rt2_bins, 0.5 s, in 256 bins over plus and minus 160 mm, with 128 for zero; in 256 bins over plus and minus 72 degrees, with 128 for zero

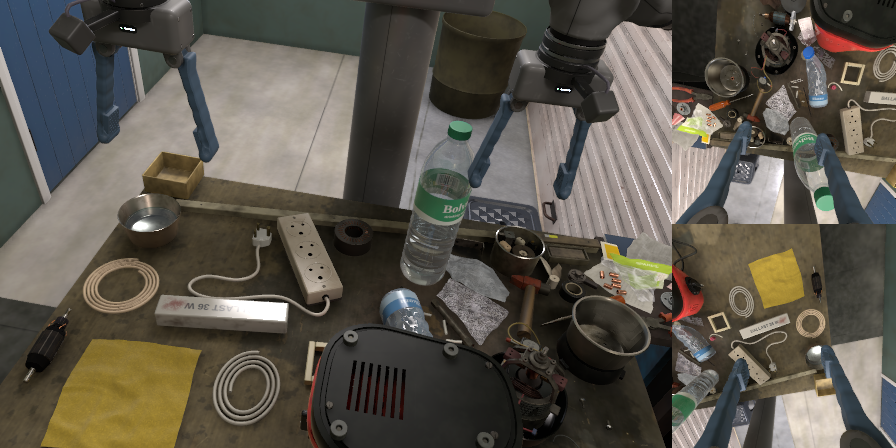R 577 -283 299, 0 0 -100, -7 -100 0, 111. L 510 168 266, -1 0 -100, 1 -100 0, 98. Camera 1093 -38 648, -76 -3 -65, -12 99 9

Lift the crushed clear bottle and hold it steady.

0 128 129 128 127 129 70 152 146 89 73 127 142 147 95
